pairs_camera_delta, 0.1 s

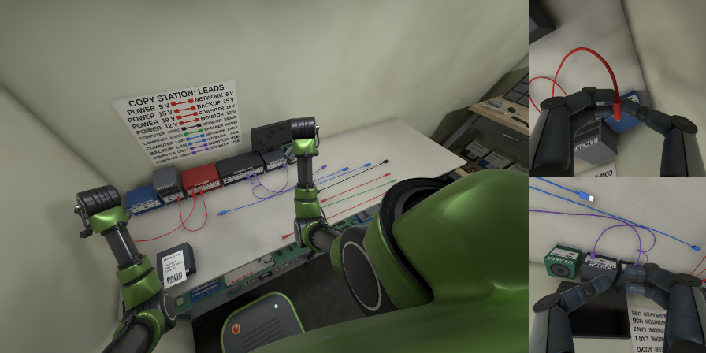R 125 -91 798, -22 46 86, -68 56 -47, 16, tips 0 -17 130, 12 16 131, -12 16 131. L -552 169 664, -15 52 84, -98 -18 -7, 5, tips 0 11 128, 12 -11 130, -12 -11 130. Base. Head -24 50. Camera 1661, 0 -64 -77

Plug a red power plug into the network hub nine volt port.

R: position x=-3 y=+0 z=-2 rotation rx=+0.1 ry=+0.1 rz=-0.1 grip=-1 thumb thumb_x=+0 thumb_y=+0 thumb_z=+0 index index_x=+0 index_y=+0 index_z=+0 middle middle_x=+0 middle_y=+1 middle_z=+0 | L: position x=-3 y=+2 z=+0 rotation rx=+0.0 ry=+0.2 rz=-0.1 grip=-5 thumb thumb_x=+0 thumb_y=-8 thumb_z=-4 index index_x=+0 index_y=+6 index_z=-4 middle middle_x=+0 middle_y=+8 middle_z=-4 | base forward=-2 left=-13 turn_left=-1.7
